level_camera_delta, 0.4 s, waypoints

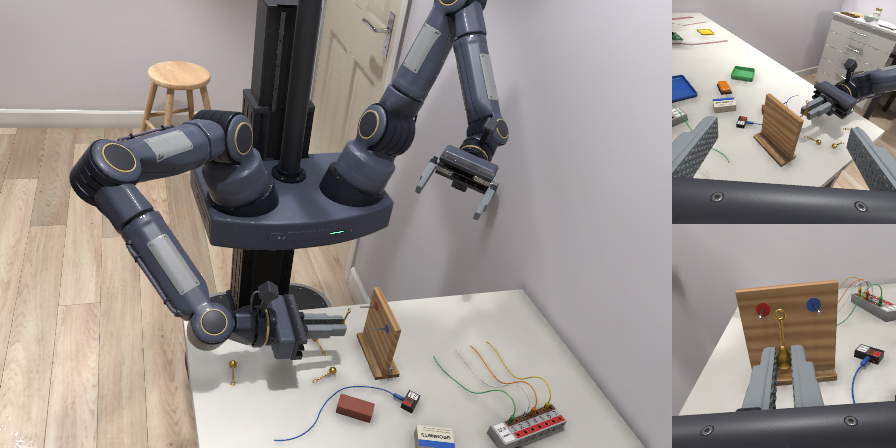R 116 745 759, 96 10 26, 26 0 -96, 11. L 308 581 964, -44 26 -86, -90 -8 44, 110. Camera 1608, 9 57 82, 99 -15 0

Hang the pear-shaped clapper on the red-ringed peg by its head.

R514508522499500500489 L500500500
